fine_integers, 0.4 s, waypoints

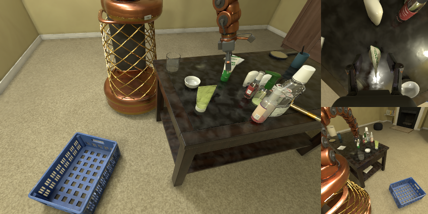R 577 468 641, 18 28 -94, 82 -57 -1, 64. Camera 1175 -46 1034, -67 18 -72, 22 97 4
57710,46766,64051,-26090,-13701,-4409,6402

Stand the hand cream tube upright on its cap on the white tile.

57853,46934,63308,-26099,-13737,-4440,2080
